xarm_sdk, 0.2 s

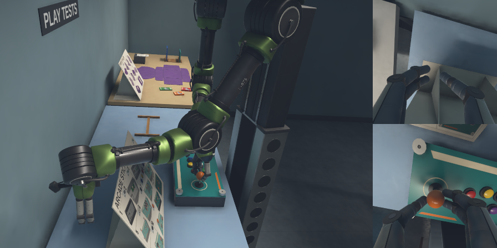R 176 95 112, 0 0 -100, 9 -100 0, 27, tips 0 -22 145, 12 23 147, -12 21 146. L 610 293 191, 0 0 -100, -8 -100 0, 18, tips 0 18 145, 12 -17 146, -12 -17 146. Base. Camera 577 943 820, -31 -83 -46, -95 31 8
right.set_servo_cartesian([176.0, 95.1, 112.4, -179.8, 0.2, 4.9])
right.set_gripper_position(181)
right.move_thumb(0.0, -22.2, 145.2)
right.move_index(11.5, 22.5, 146.6)
right.move_middle(-11.5, 21.0, 146.1)
left.set_servo_cartesian([610.0, 293.2, 191.5, -180.0, 0.3, -4.8])
left.set_gripper_position(124)
left.move_thumb(0.0, 18.1, 145.1)
left.move_index(11.5, -17.5, 146.5)
left.move_middle(-11.5, -17.3, 146.5)
base.move(0.0, 0.0, 0.0)

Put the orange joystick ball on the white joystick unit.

right.set_servo_cartesian([175.8, 95.1, 111.1, -179.8, 0.2, 4.9])
right.set_gripper_position(207)
right.move_thumb(0.0, -24.2, 145.2)
right.move_index(11.5, 25.5, 146.6)
right.move_middle(-11.5, 24.0, 146.1)
left.set_servo_cartesian([610.1, 293.3, 191.5, -179.9, 0.3, -4.8])
left.set_gripper_position(122)
left.move_thumb(0.0, 17.7, 145.1)
left.move_index(11.5, -17.6, 146.4)
left.move_middle(-11.5, -16.9, 146.4)
